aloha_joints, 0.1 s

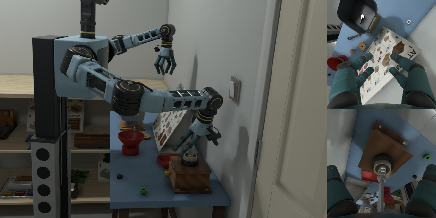R joints 70 41 -74 75 -89 89 -10, 522 -202 156, -16 24 -96, -75 -66 -5, 112, tips 19 -92 115, 19 93 115, -19 90 117, -19 -91 116. L joints 135 94 -114 113 -84 110 66, 360 437 336, 0 0 -100, 71 70 0, 37, tips 19 26 131, 19 -26 131, -19 -26 131, -19 26 132. Torso joints 766. Base. Camera 445 -1471 653, -4 96 -27, 100 6 6
[2.348, 1.646, -1.985, 1.979, -1.471, 1.922, 1.145, 0.33, 0.019, 0.026, 0.131, 0.019, -0.026, 0.131, -0.019, -0.026, 0.131, -0.019, 0.026, 0.132, 1.214, 0.716, -1.287, 1.315, -1.547, 1.546, -0.173, 1.00, 0.019, -0.092, 0.115, 0.019, 0.093, 0.115, -0.019, 0.090, 0.117, -0.019, -0.091, 0.116, 0.766, 0.000, 0.000, 0.000]

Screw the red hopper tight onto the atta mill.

[2.348, 1.646, -1.985, 1.979, -1.471, 1.922, 1.145, 0.33, 0.019, 0.027, 0.131, 0.019, -0.027, 0.131, -0.019, -0.026, 0.132, -0.019, 0.026, 0.132, 1.214, 0.716, -1.287, 1.315, -1.548, 1.546, -0.173, 1.00, 0.019, -0.094, 0.112, 0.019, 0.095, 0.112, -0.019, 0.094, 0.113, -0.019, -0.094, 0.113, 0.766, 0.000, 0.000, 0.000]
